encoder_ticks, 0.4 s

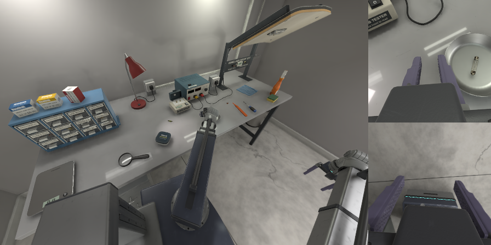R joints -18 148 184 0 -90 18, 748 53 827, 0 0 -100, 0 -100 0, 80. L joints 51 14 37 -23 -48 32, 378 691 903, 20 71 -68, 96 -26 0, 26. Torso joints 576. Camera -10 77 1529, 25 66 -71, 93 -36 0
1847,148,184,2048,1023,2249,80,2633,14,37,1788,1506,2416,26,576

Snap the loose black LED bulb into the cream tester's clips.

1847,148,184,2048,1023,2249,80,2652,18,40,1660,1403,2629,26,576
